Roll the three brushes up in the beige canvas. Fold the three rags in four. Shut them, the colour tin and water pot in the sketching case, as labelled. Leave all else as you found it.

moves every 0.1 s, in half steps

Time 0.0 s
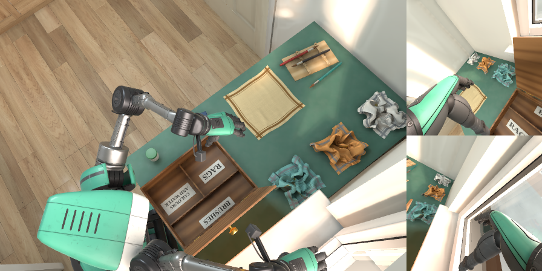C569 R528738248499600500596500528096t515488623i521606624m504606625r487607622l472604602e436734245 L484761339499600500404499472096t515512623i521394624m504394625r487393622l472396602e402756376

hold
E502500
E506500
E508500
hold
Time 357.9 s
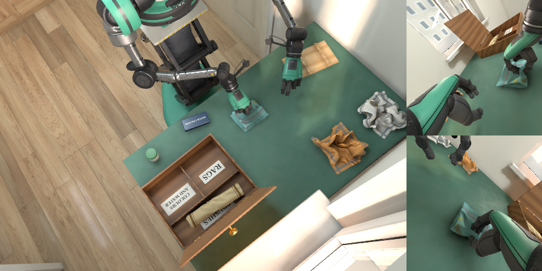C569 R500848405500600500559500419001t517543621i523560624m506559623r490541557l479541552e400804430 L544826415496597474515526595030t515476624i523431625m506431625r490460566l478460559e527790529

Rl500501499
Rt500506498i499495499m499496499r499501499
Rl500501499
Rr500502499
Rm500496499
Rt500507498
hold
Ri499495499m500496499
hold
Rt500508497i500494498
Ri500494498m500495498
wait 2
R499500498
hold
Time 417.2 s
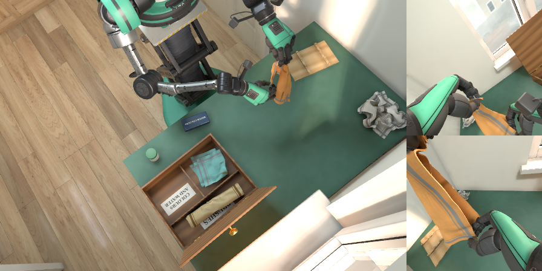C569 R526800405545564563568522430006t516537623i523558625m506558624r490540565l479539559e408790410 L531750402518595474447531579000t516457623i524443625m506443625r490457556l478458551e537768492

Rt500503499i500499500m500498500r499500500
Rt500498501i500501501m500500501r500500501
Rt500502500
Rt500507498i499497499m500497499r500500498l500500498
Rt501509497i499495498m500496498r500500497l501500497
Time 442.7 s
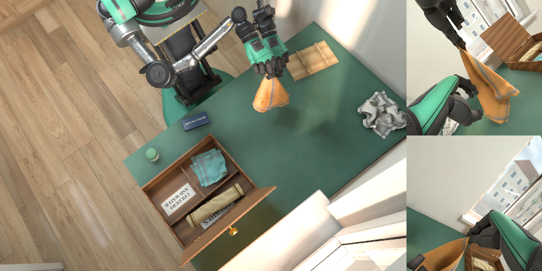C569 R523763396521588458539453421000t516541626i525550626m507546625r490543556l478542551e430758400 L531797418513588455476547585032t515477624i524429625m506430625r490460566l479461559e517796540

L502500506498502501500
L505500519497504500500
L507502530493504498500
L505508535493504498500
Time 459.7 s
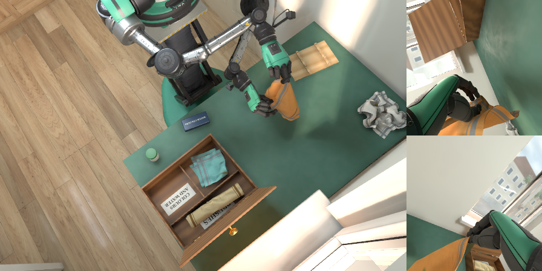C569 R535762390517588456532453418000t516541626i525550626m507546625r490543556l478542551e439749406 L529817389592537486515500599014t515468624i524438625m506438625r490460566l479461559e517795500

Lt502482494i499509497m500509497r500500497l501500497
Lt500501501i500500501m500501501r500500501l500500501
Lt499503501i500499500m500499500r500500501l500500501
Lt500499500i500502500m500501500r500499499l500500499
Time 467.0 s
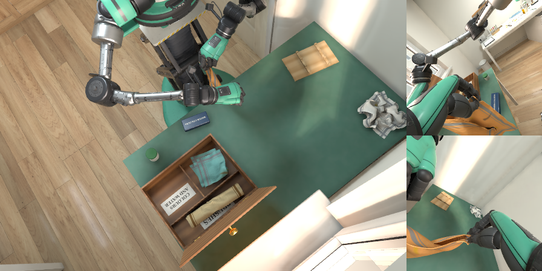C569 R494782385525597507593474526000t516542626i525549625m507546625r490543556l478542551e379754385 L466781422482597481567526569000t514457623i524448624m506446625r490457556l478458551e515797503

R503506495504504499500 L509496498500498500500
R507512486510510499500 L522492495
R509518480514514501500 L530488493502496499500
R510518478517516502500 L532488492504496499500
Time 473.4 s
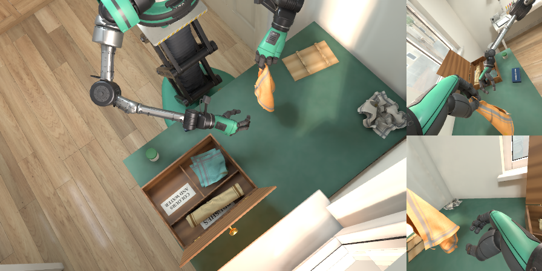C569 R499813381557558559572500431030t515524625i524569625m506570625r490540566l479539559e374771393 L518762408494599491556511582000t514457623i524448624m506446625r490457556l478458551e533774491

hold
hold
hold
hold
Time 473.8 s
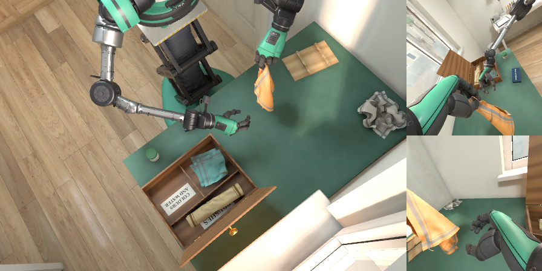C569 R499813381557558559572500431030t515524625i524569625m506570625r490540566l479539559e374771393 L518762408494599491556511582000t514457623i524448624m506446625r490457556l478458551e533774491

hold
hold
hold
hold
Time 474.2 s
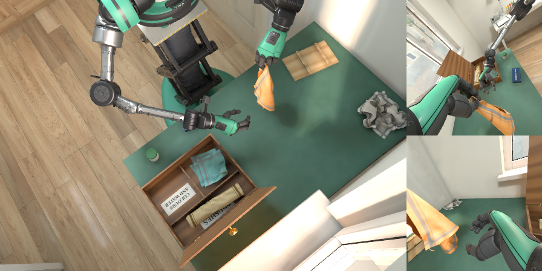C569 R499813381557557559572500431030t515524625i524569625m506570625r490540566l479539559e374771393 L518762408494599491556511582000t514457623i524448624m506446625r490457556l478458551e533774491

hold
hold
hold
hold
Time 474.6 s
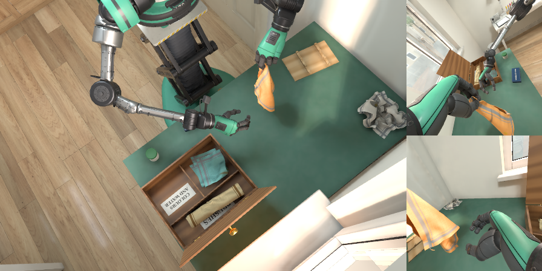C569 R499813381557557559572500431030t515524625i524569625m506570625r490540566l479539559e374771393 L518762408494599491556511582000t514457623i524448624m506446625r490457556l478458551e533774491

hold
hold
hold
hold
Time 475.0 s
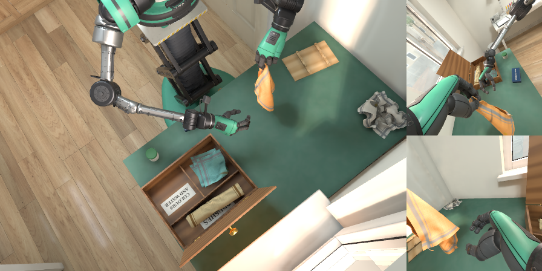C569 R499813381557557559572500431030t515524625i524569625m506570625r490540566l479539559e374771393 L518762408494599491556511582000t514457623i524448624m506446625r490457556l478458551e533774491

hold
hold
hold
hold
hold
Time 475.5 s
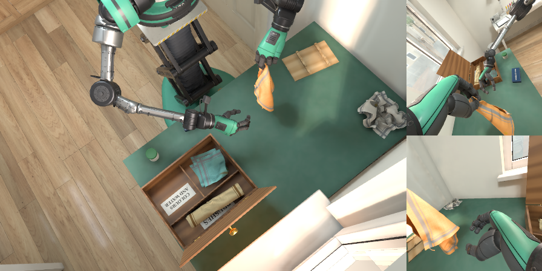C569 R499813381557557559572500431030t515524625i524569625m506570625r490540566l479539559e374771393 L518762408494599491556511582000t514457623i524448624m506446625r490457556l478458551e533774491

hold
hold
hold
hold
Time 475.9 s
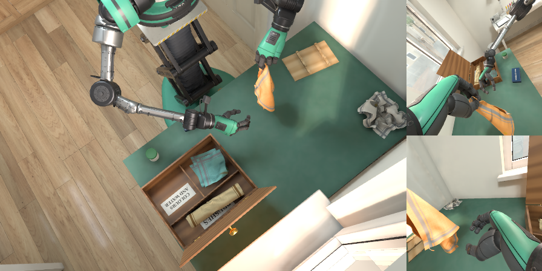C569 R499813381557557559572500431030t515524625i524569625m506570625r490540566l479539559e374771393 L518762408494599491556511582000t514457623i524448624m506446625r490457556l478458551e533774491

hold
hold
R498500504501506502500e494482492 L500498500500488500500
R498498510501510502500 L502500499499476498500
R497496513500514500500 L503500497499470498500
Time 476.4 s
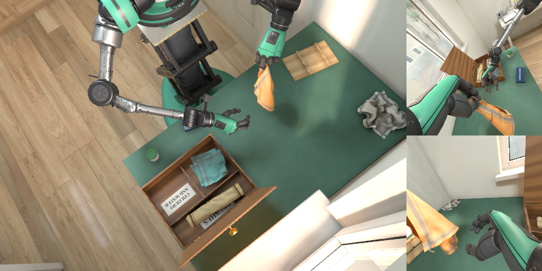C569 R498813382559558556569501427030t515524625i524569625m506570625r490540566l479539559e373768391 L518762408495599490547511588000t514457623i524448624m506446625r490457556l478458551e533775492

R499498514499514498500 L502500499497470500500
R497498515500512500500 L502498499498468501500
R497498515500512500500e490506506 L503500497498468501500e494512505
R500498516500512500500e489518512 L503500497499470498500
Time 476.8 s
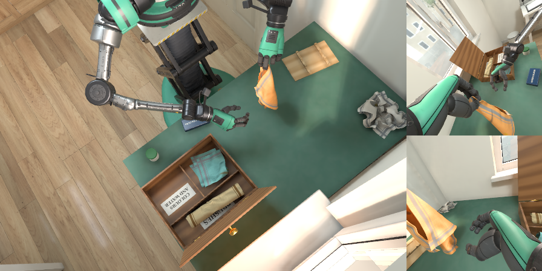C569 R498813385564558550562500421030t515524625i524569625m506570625r490540566l479539559e371767391 L519762407497599488526513596000t514456623i524448624m506446625r490457556l478458551e532777494

R502496514502512499500e488530517 L502500499499470498500
R499498514502514499500e490538522 L502498499499470498500
R497498513500514500500e489538525 L503498497497470500500
R499498511500514500500e492536525 L503498497497470500500
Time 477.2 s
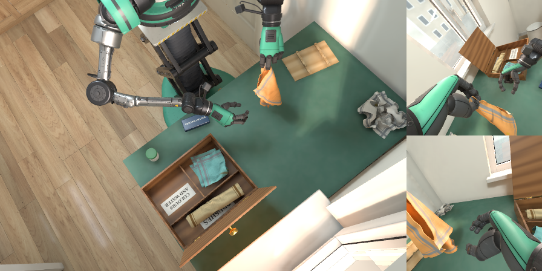C569 R498812387569557544554500416030t515524625i524569625m506570625r490540566l479539559e368774395 L519762407501599486505514599000t515456623i524448625m506446625r490457556l478458551e532778494

R499498511500514500500 L502500499497470500500
R499498514500512500500 L502502499500470500500
R499498514500512500500 L502500499500470500500
R500498513500514500500 L503498497499470498500
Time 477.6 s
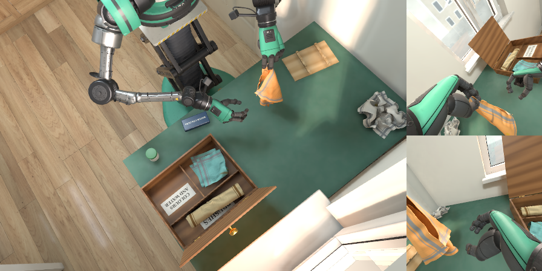C569 R498812390572558538546500411030t515524625i524569625m506570625r490540566l479539559e367780400 L520762407504599486484515598000t515456623i524448625m506446625r490457556l478458551e531778494

R500498513500514500500 L503498497497470500500
R499498514500512500500 L502498499497470500500
R499498514500512500500 L502500499499468498500
R499498514500514500500 L500500497499468498500
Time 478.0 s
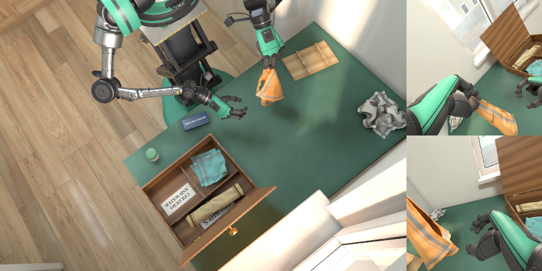C569 R498812392575558532539500408030t515524625i524569625m506570625r490540566l479539559e367786405 L521762406507599485465516592000t515456623i524448625m506447625r490457556l478458551e530778492

R500498513499514498500 L502500496498470501500
R499500514500512500500 L502500496498470501500
R499498514500512500500 L503500497499470498500
R499498514500514500500 L502500499499470498500
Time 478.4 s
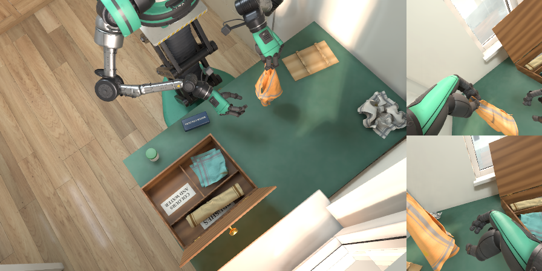C569 R498812395578558524529500404030t515524625i524569625m506570625r490540566l479539559e368790409 L521762405510598486444517581000t515456623i524448625m506447624r490457556l478458551e529777488

R500498513500512500500 L502498499500472500500
R501498507500508500500 L502500499500482500500
hold
L500500500
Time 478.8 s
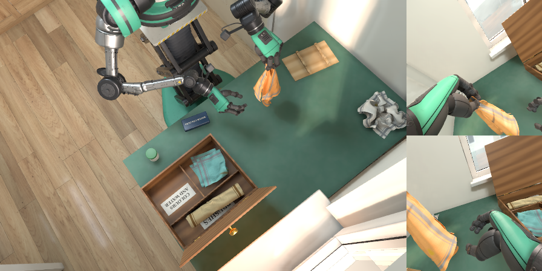C569 R498811396579558520524500403030t515524625i524569625m506570625r490540566l479539559e369793412 L522762405512598487435518574000t515456623i524448625m506447624r490457556l478458551e528777486

hold
hold
hold
hold
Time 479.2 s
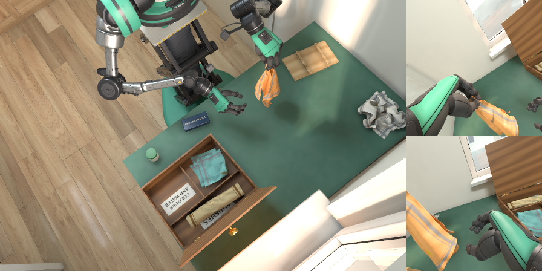C569 R498811396579558520524500403030t515524625i524569625m506570625r490540566l479539559e369793412 L522762405512598487436518574000t515456623i524448625m506447624r490457556l478458551e528777486

hold
hold
hold
hold
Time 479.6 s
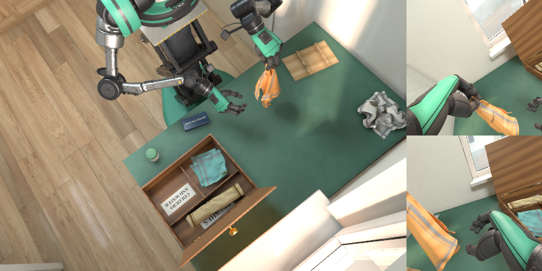C569 R498811396579558520524500403030t515524625i524569625m506570625r490540566l479539559e369793412 L522762405512598487436518574000t515456623i524448625m506447624r490457556l478458551e528777486

hold
hold
hold
hold
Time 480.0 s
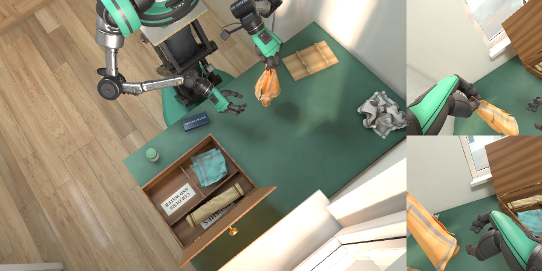C569 R498811396579558520524500403030t515524625i524569625m506570625r490540566l479539559e369793412 L522762405512598487436518574000t515456623i524448625m506447624r490457556l478458551e528777486

hold
hold
hold
hold
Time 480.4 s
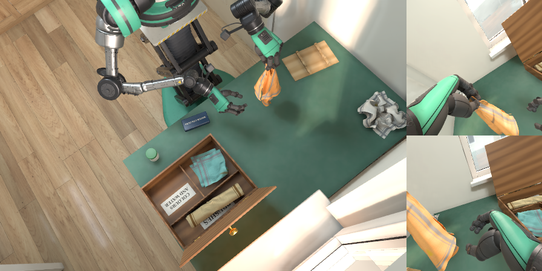C569 R498811396579558520524500403030t515524625i524569625m506570625r490540566l479539559e369793412 L522762405512598487436518574000t515456623i524448625m506447624r490457556l478458551e528777486

hold
hold
hold
hold
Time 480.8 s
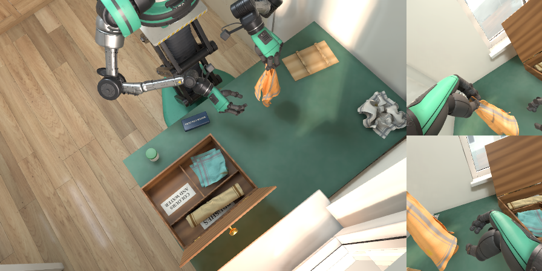C569 R498811396579558520524500403030t515524625i524569625m506570625r490540566l479539559e369793412 L522762405512598487436518574000t515456623i524448625m506447624r490457556l478458551e528777486

hold
hold
hold
hold
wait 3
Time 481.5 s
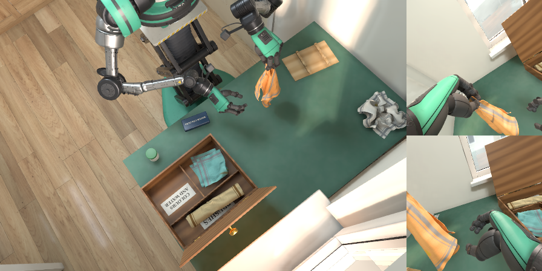C569 R498811396579558520524500403030t515524625i524569625m506570625r490540566l479539559e369793412 L522762405512598487436518574000t515456623i524448625m506447624r490457556l478458551e528777486

hold
hold
hold
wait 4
R501500502t500501500
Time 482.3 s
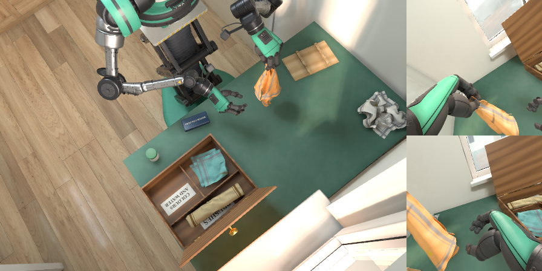C569 R498811396579558520524500403030t515524625i524569625m506570625r490540566l479539559e369793412 L522762405512598487436518574000t515456623i524448625m506447624r490457556l478458551e528777486

R513504500501502494500i500499500m500499500
R526508499502504490500m500498500
R533510499502504490500t501504499i500498500m500499500r500500499
R536508499502504490500t500502500m500499500r499500500
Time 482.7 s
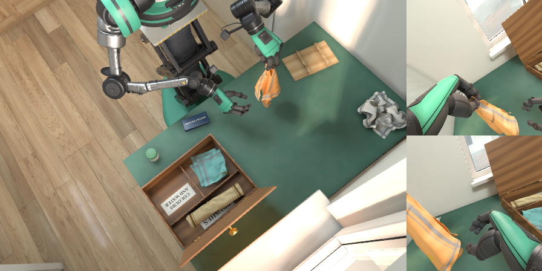C569 R504813395583553519522500403026t515527624i524568625m506568625r490540566l479539559e373796415 L522762405512598487436518574000t515456623i524448625m506447624r490457556l478458551e528777486

R536510499502506490500t500503500r500500499
R533510499503506487500t500506499i500497499m500497499r500500498l500501499e531518521
R533510499503506487500t500501500i500499500m500500501r501500500l500501500
R533508499502504490500t500499500m500499500r500500501l500500501
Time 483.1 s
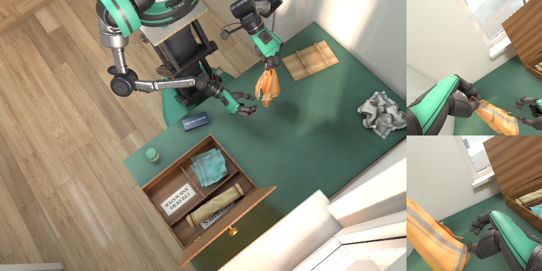C569 R510814395587546517519500402020t515531624i524566625m506567625r490540565l479539559e379800419 L522762405512598487436518574000t515456623i524448625m506447624r490457556l478458551e528777486

R521506500501504494500m500500501
R507502499500502497500m500499500
Rt500499500
hold
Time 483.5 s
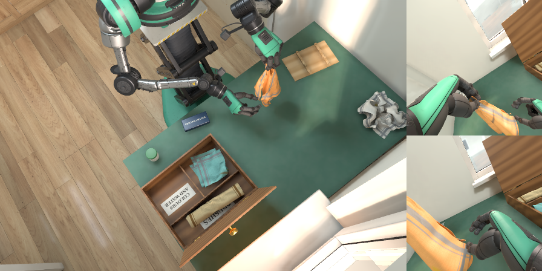C569 R513815395589544516517500402023t515528624i524566625m506567625r490540566l479539560e382802421 L522762405512598487436518574000t515456623i524448625m506447624r490457556l478458551e528777486

hold
hold
R509500498
R516500497
R517500499
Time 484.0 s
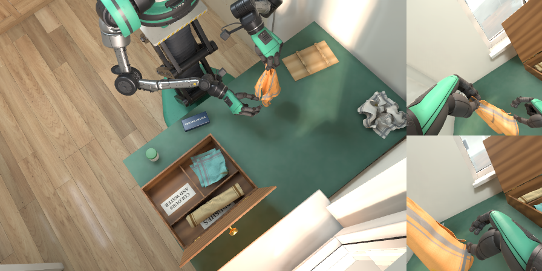C569 R514815395589544516517500402024t515527624i524566625m506567625r490540566l479539560e384802421 L522762405512598487436518574000t515456623i524448625m506447624r490457556l478458551e528777486

R517500502
R517498502
R515498503
R514500501
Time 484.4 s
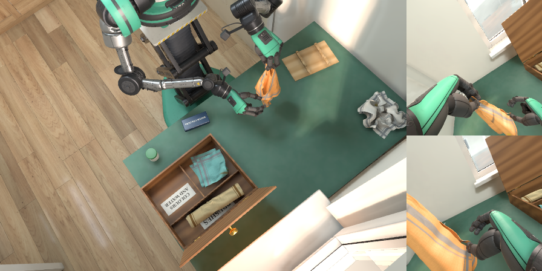C569 R518815395589544516517500402024t515527624i524566625m506567625r490540566l479539560e387802422 L522762405512598487436518574000t515456623i524448625m506447624r490457556l478458551e528777486

R514500501
R515498503
R515500503
hold
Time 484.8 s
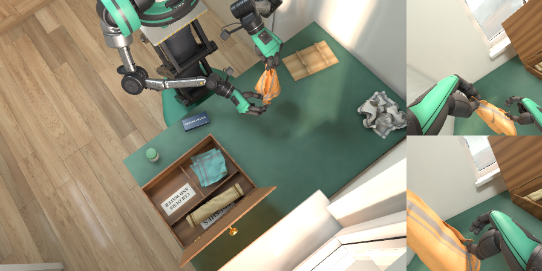C569 R520815395589544516517500402024t515527624i524566625m506567625r490540566l479539560e390802422 L522762405512598487436518574000t515456623i524448625m506447624r490457556l478458551e528777486

hold
hold
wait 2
R506498501
R511496501t500502500i500497500m500497500
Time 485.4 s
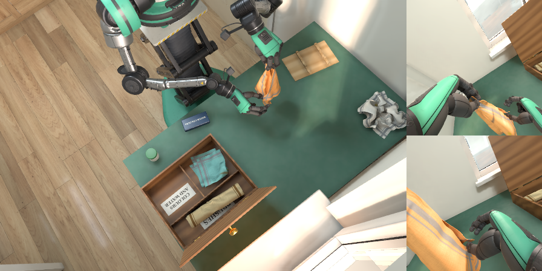C569 R521815395589544516517500402024t515527624i524566625m506567625r490540566l479539560e391802422 L522762405512598487436518574000t515456623i524448625m506447624r490457556l478458551e528777486

R510496502t500503500i500498500m500498500l500500499
R504498505t501509498i499496499m500496499r500500498l500500498
R499500506t500503500i500497500m500496500r500501500l501500500
R498500507t500502500i500498500m500498500r500500499
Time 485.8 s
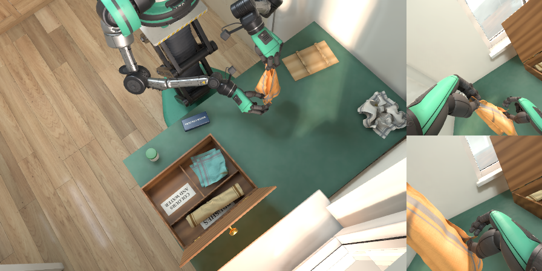C569 R523815396589544516517500402014t515534623i523563625m506563625r490540565l479539559e392802423 L522762405512598487436518574000t515456623i524448625m506447624r490457556l478458551e528777486

Rt500505499i500496499m500496499r500500499l500501499
R498500504t500501501i500497500m500497500r500500501l500501500
Rt500501500i500499500m500499500r500500501
Rt500505498i500497499m500497499r500500499l500500499
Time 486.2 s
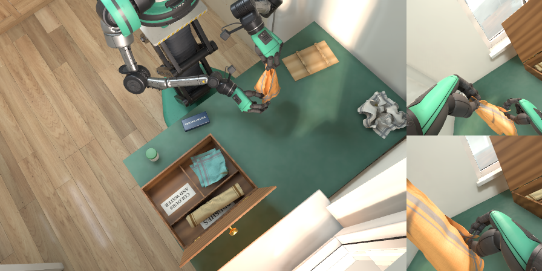C569 R522815397589544516517500402010t515535624i523560625m506559625r490540566l479540559e392803423 L522762405512598487436518574000t515456623i524448625m506447624r490457556l478458551e528777486

R500498500t500502500i500497500m500497500r500500501l500499501
Rt500502501m500496501
Rm500497501r500500501
Rt500502501i500497501m500496501
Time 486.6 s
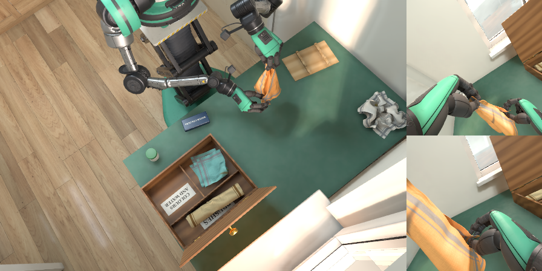C569 R522815397589544516517500402004t515537624i523557625m506556625r490540566l479539560e392803423 L522762405512598487436518574000t515456623i524448625m506447624r490457556l478458551e528777486

Rt500504500i500496500m500495500
Rt500505500i500495500m500495500
Rt500505500i500494500m500494500
Rt500506500i500495500m500494500
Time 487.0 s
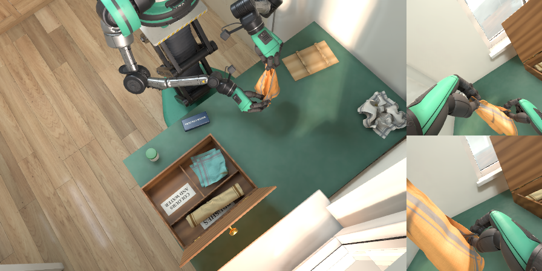C569 R523815397589544516517500402000t515540625i524553626m506551626r490540566l479539560e392803423 L522762405512598487436518574000t515456623i524448625m506447624r490457556l478458551e528777486

Rt500507499i500494499m500495499
Ri499496499
Rt501513495i498492497m499494496r500500498l500501498
Rt502520492i496489496m499491495r500500497l501500497
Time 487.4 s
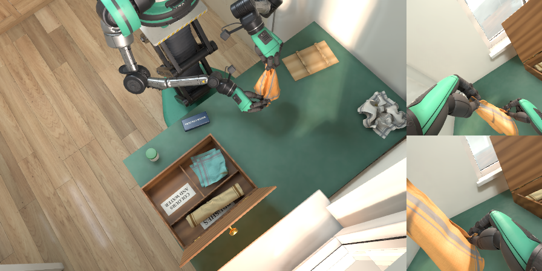C569 R523815397589544516517500402000t515542625i525551626m506547626r490540566l478539560e392803423 L522762405512598487436518574000t515456623i524448625m506447624r490457556l478458551e528777486

Rt502523490i496487495m499490494
Rr500500497l501501497
Rr500500497l501501497
hold
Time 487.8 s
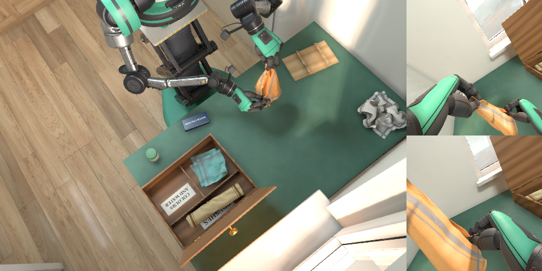C569 R522815397589544516517500402000t515544624i526550626m503543623r490540562l479540556e392803423 L522762405512598487436518574000t515456623i524448625m506447624r490457556l478458551e528777486

Ri495489496r500500497l500500498
Rl500500498
Rr500501497l500500498
Rl500501498
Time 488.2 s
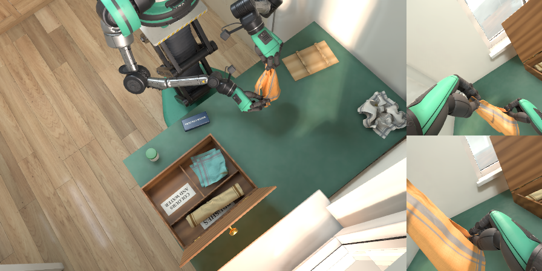C569 R522815397589544516517500402000t514545624i525550626m503543623r491540558l479540553e392803423 L522762405512598487436518574000t515456623i524448625m506447624r490457556l478458551e528777486

Rr500501498
Rr499501498l500501499
Rl500501499
Rr499501499
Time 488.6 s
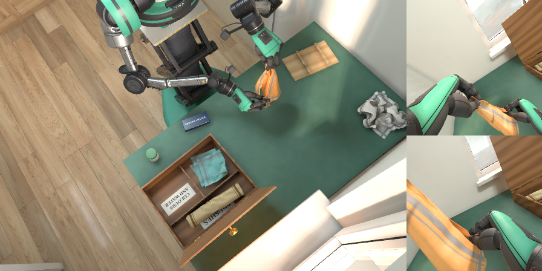C569 R522815397589544516517500402000t514545624i525550626m503543623r490542556l478542551e392803423 L522762405512598487436518574000t515456623i524448625m506447624r490457556l478458551e528777486

Rr500502499
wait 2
R499496498496496501500 L494502505500504500500
R496492493490490503500 L489504509498510501500
R495490488488486505500e488478458 L485506510498514501500
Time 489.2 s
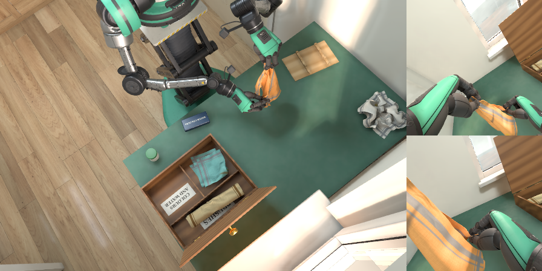C569 R522814396587546518522496402000t514545624i525550626m503543623r490543556l478542551e391801421 L520763406511598486439518577000t515456623i524448625m506447624r490457556l478458551e528778487

R495488488488484505500e487474456 L483508511500516500500
R494488490485484504500e487472456 L483508511499518498500
R493484488484482506500e485470458 L483508514497520500500
R491484489484480506500e484466453 L479510515498522501500
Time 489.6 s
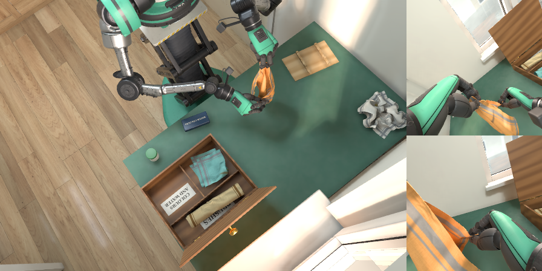C569 R521812393583551523534487407000t514545624i525550626m503543623r490543556l478542551e388796412 L516764409509598483450519584000t515456623i524448625m506447624r490457556l478458551e528780491

R491482489484480506500e484460453 L479510515500522500500
R488484489482478507500 L477510514500522500500t502485494
R487486487480478507500 L475512513498524501500
R487488485480476507500 L472512516498526501500
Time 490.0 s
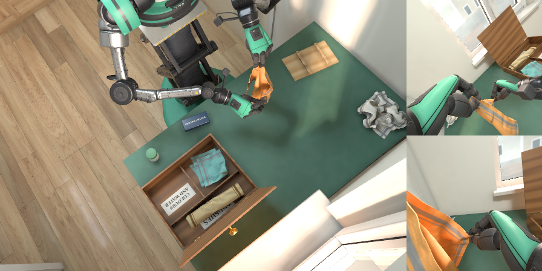C569 R518809391577558528548477415000t514545624i525550626m503543623r490543556l478542551e385787403 L511767411506598482465519592000t515456623i524448625m506447625r490457556l478458551e528783496

R487490485480476507500 L472512516497526500500
R486488483478476508500 L472512516497526500500
R484488484478476508500 L469512516498526501500
R483484483478474508500t503519492 L467512514500528500500
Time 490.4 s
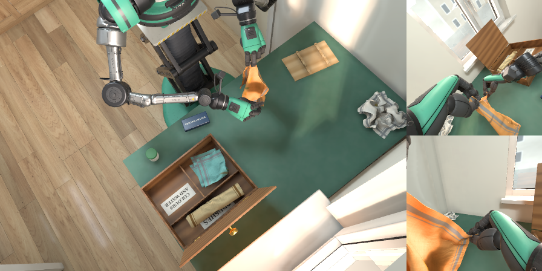C569 R515807388568566531563468429000t514545624i525550626m503543624r490543556l478542551e383775394 L505769415502598479482521596000t515456623i524448625m506446625r490457556l478458551e528786502

R482484484479474509500 L466512513500528500500
R483482486478474508500 L466514513497528500500
R485480489478472508500 L465514514497528500500
R488478492478472508500 L463514512498528501500
